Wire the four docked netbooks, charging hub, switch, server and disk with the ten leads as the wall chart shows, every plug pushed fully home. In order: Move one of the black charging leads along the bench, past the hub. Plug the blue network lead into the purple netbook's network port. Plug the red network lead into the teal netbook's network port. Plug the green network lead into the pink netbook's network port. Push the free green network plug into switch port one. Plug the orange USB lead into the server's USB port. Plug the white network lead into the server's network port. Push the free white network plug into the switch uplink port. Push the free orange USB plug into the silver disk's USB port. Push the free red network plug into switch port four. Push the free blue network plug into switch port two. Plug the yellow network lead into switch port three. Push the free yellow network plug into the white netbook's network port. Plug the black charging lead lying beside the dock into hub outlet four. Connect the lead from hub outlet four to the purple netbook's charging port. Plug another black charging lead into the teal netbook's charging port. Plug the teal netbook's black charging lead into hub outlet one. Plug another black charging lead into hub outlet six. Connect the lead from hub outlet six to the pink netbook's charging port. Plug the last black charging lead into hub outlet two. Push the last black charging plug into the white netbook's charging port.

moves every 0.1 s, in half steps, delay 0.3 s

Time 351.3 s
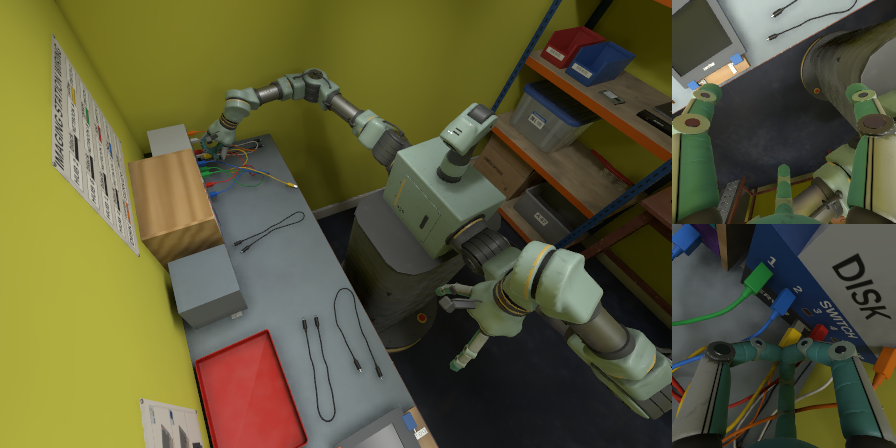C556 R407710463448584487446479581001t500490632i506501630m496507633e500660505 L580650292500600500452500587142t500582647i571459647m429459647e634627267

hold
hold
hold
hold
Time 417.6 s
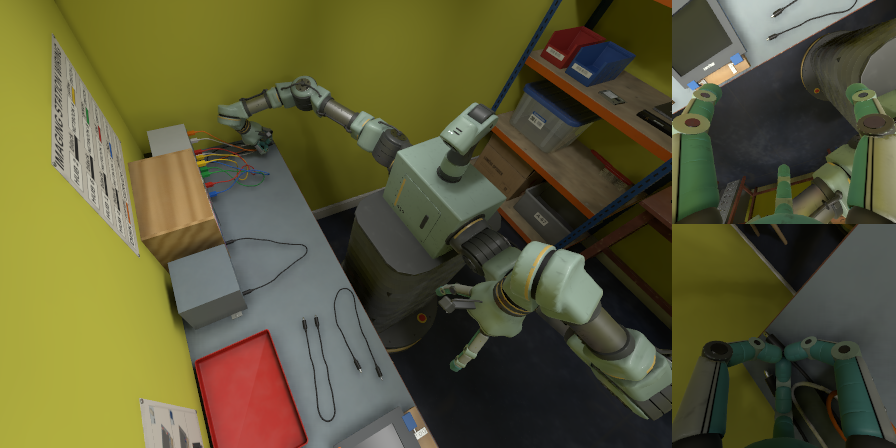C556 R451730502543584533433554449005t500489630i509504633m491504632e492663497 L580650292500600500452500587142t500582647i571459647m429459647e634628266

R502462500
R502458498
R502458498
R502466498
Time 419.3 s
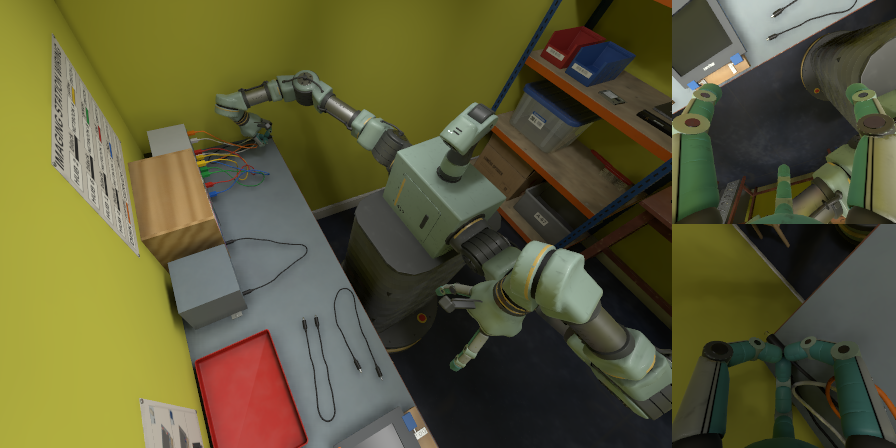C556 R451721502543584533433554449005t500489630i509504633m491504632e493658498 L580650292500600500452500587142t500582647i571459647m429459647e634628266

R594444421498496504500
R595438411496494504500i489496493e532476524
R591434404496494504500e519468509
R585430400496490502500e508458497
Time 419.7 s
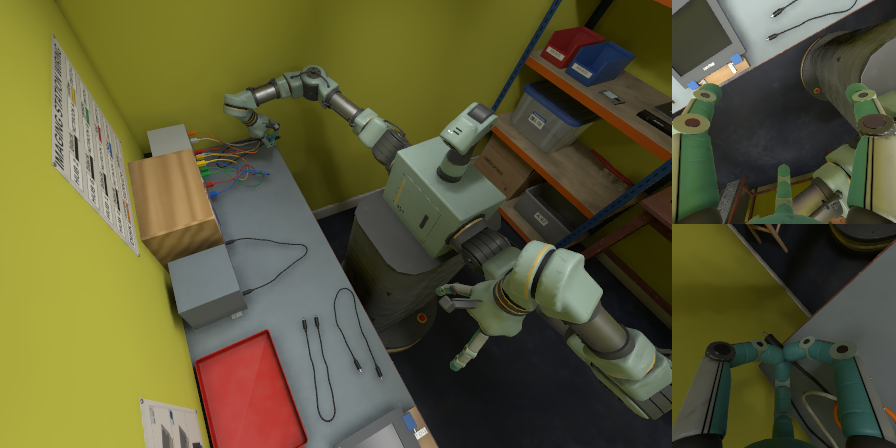C556 R461715495542585532432553449002t500492629i509502632m491503632e500657505 L580650292500600500452500587142t500582647i571459647m429459647e634628266

R582428398496484502500e495456484
R576426393496472504500e484452471
R570426391494460504500e475444456
R564426390494448504500e468438444
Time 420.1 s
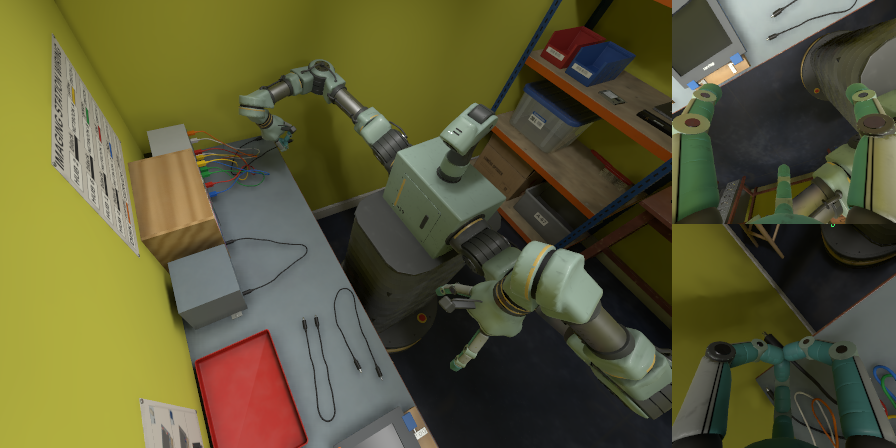C556 R475706480538587532433550445002t500492629i508502633m491503632e505653508 L580650292500600500451500587142t500582647i571459647m429459647e634628267

R560428390492440503500e465436433
R554428396492436501500t500503499m511496493
R547430401492434501500e473426424
R539428409492432499500e482420422
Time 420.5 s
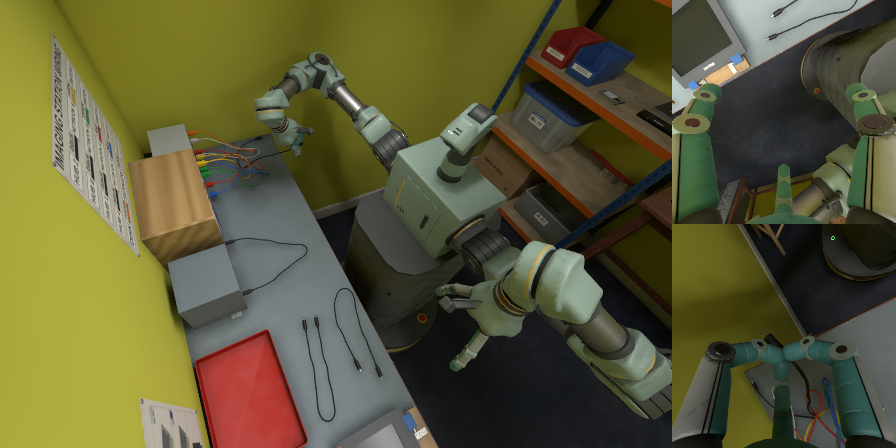C556 R486694462528588537444547431002t500492629i508502633m491502632e502644503 L580650292500600500452500587142t500582647i571459647m429459647e634628267

R532428414492432499500i489496492
R526426418494432500500
R522426421494432500500
R516422423494432500500
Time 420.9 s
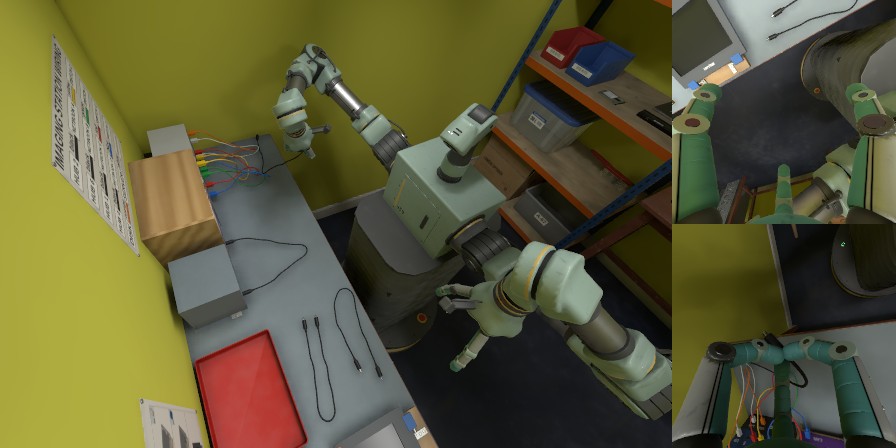C556 R493683446512590541472543414002t500492630i508502633m491502633e497632491 L580650292500600500452500587142t500582647i571459647m429459647e634628267

R511418425494432500500
R505414426496432498500
R501408426498432500500
R497404426500432500500
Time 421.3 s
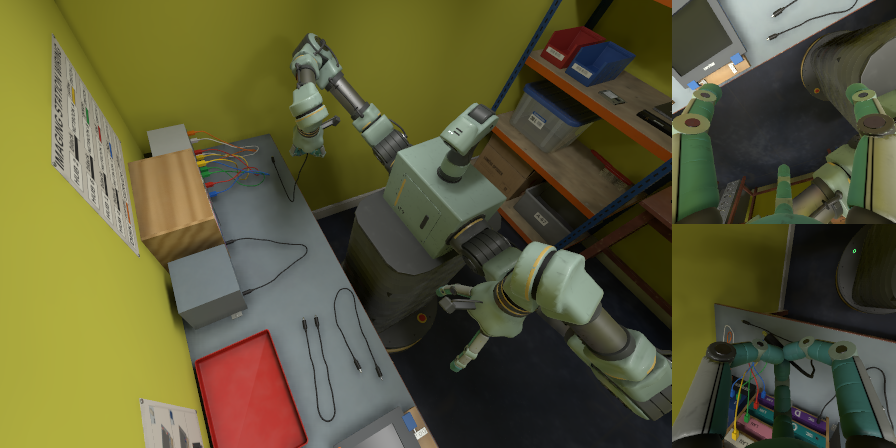C556 R496672434498591540503541409001t500492630i508502633m491502633e498620479 L580650292500600500452500587142t500582647i571459647m429459647e634628266

R495402425500432500500
R493402427502432502500
R489402429502432504500
R481402432504432506500
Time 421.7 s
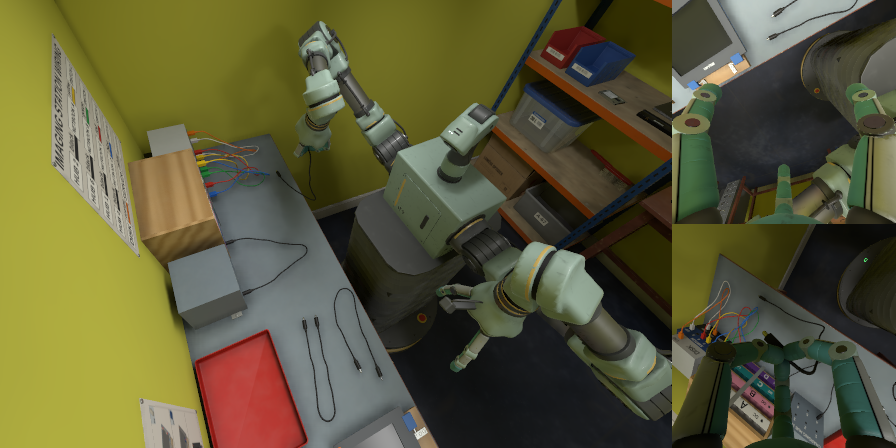C556 R496656420483592534542539418001t500492630i508502633m491502633e503607470 L580650292500600500452500587142t500582647i571459647m429459647e634628266

R473404436504432506500
R462406441505432508500
R450412448503432508500
R437418457503432510500
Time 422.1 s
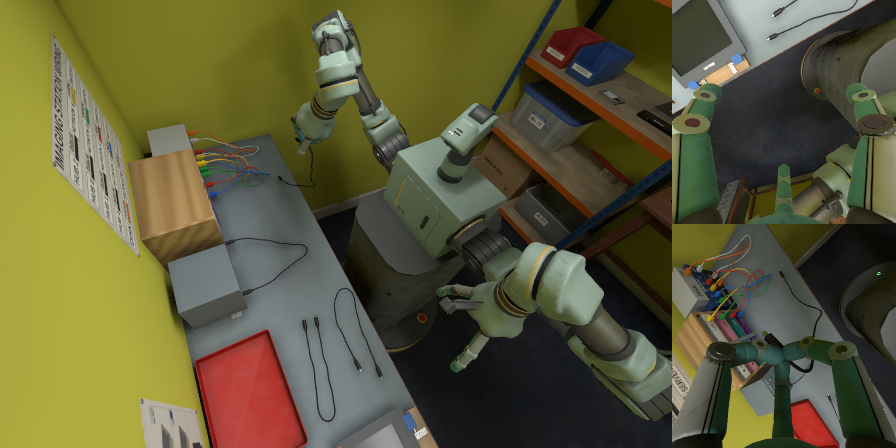C556 R493641407470592526569540440001t500492630i508502633m492502633e512597462 L580650292500600500452500587142t500582647i571459647m429459647e634628266

R426424467503432512500
R417432478501432514500
R411440486501432514500
R406448495499434516500
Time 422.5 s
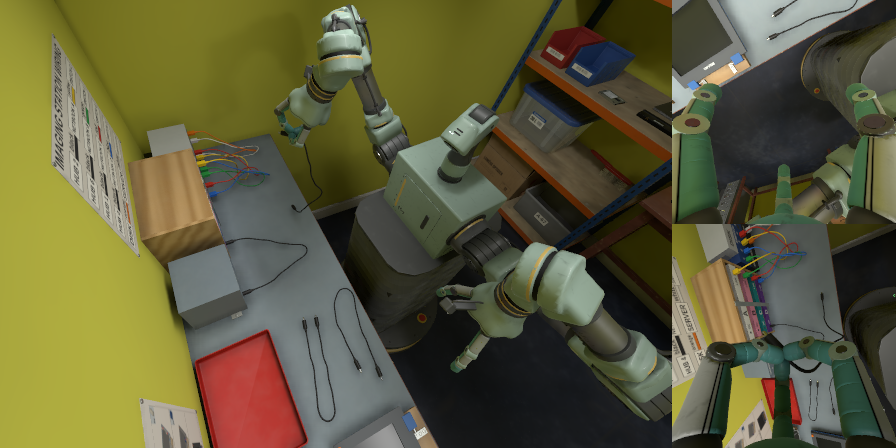C556 R485626397458590515585544471001t500492630i508502633m492502633e518592456 L580650292500600500452500587142t500582647i571459647m429459647e634628266

R404456501499436516500
R410462504497440516500
R419468506495446514500
R435474505495456512500
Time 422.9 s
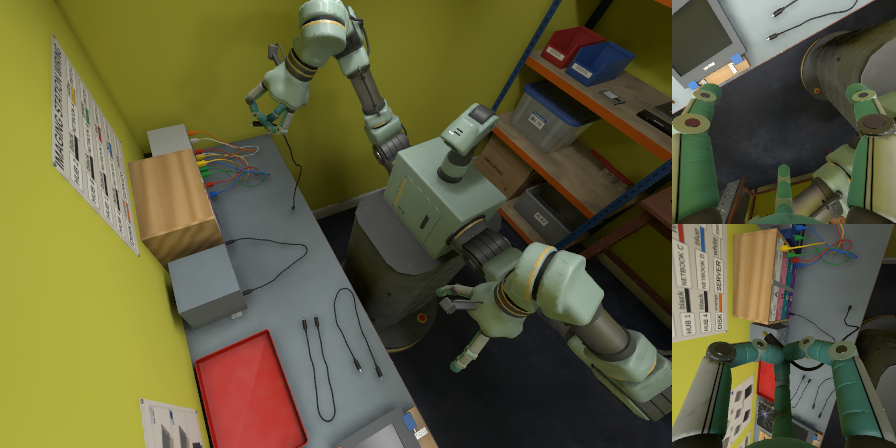C556 R471616393450586497586550504001t500492630i508502633m492502633e515594458 L580650292500600500452500587142t500582647i571459647m429459647e634628266

R450480504495466510500
R468486504498478506500
hold
hold
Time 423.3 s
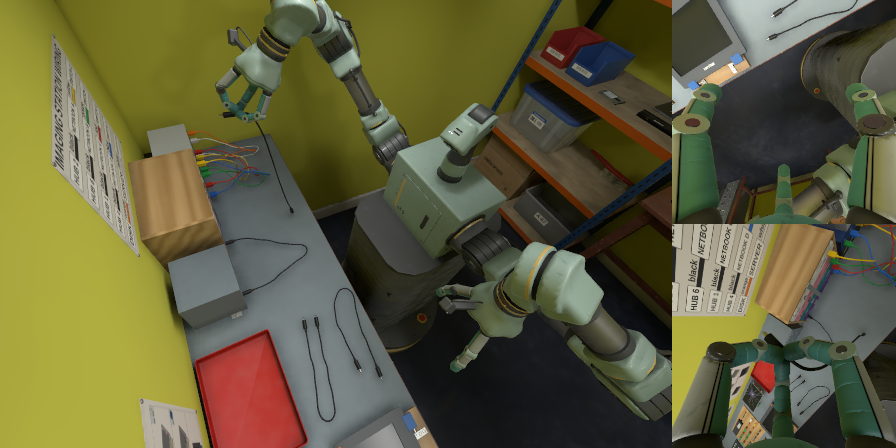C556 R458611393447583481578556527001t500492630i508502633m492502633e510599461 L580650292500600500452500587142t500582647i571459647m429459647e634628266

R502498502
hold
hold
hold
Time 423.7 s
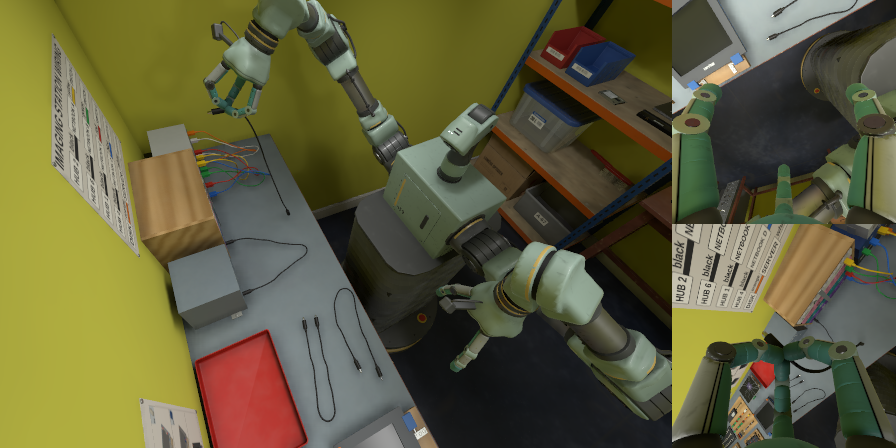C556 R453609393447581473572559536001t500492630i508502633m492502633e508601462 L580650292500600500452500587142t500582647i571459647m429459647e634628266

hold
R502500504
hold
hold
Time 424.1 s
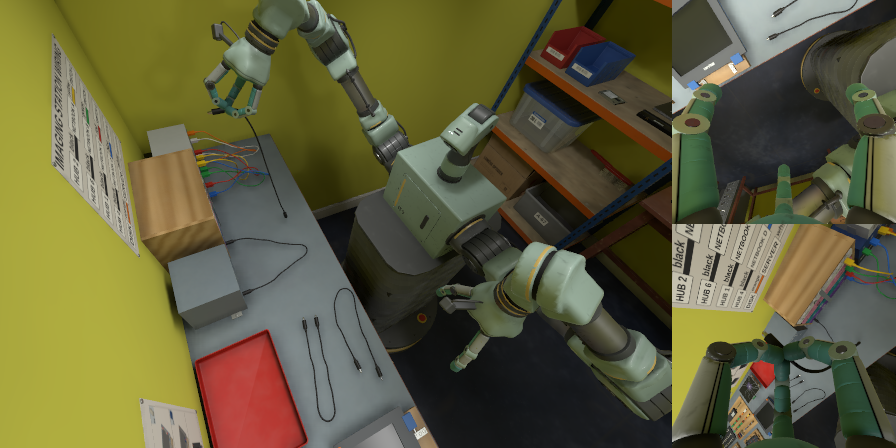C556 R453609393447581473572559536001t500492630i508502633m492502633e508601462 L580650292500600500452500587142t500582647i571459647m429459647e634628266

R502498504
hold
hold
hold
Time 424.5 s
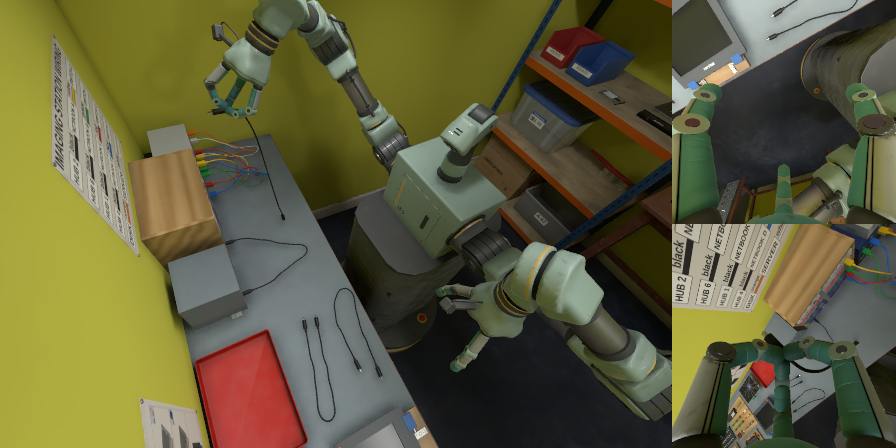C556 R453609393447581473572559536001t500492630i508502633m492502633e508601462 L580650292500600500452500587142t500582647i571459647m429459647e634628266

hold
hold
hold
hold
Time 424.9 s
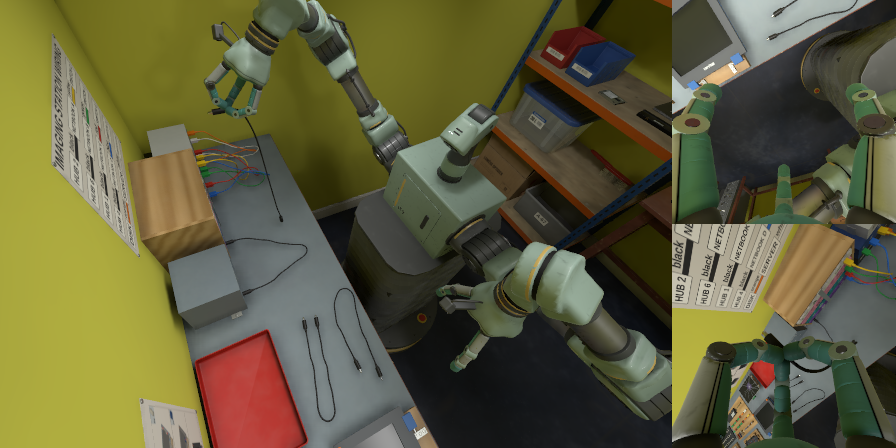C556 R453609393447581473572559536001t500492630i508502633m492502633e508601462 L580650292500600500452500587142t500582647i571459647m429459647e634628266

hold
hold
hold
hold
